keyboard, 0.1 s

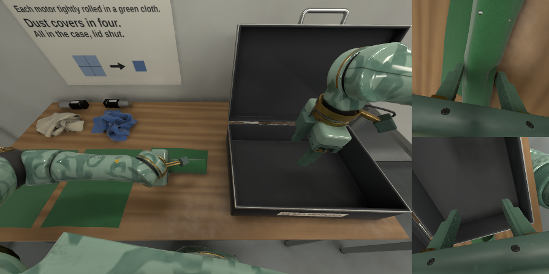R 244 335 226, 0 100 1, -15 1 -99, 66. L -148 533 280, -1 87 49, 0 49 -87, 51. Base. Head 8 52. Camera 569, 0 78 62, 100 0 0

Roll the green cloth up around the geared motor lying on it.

L> f1 x3
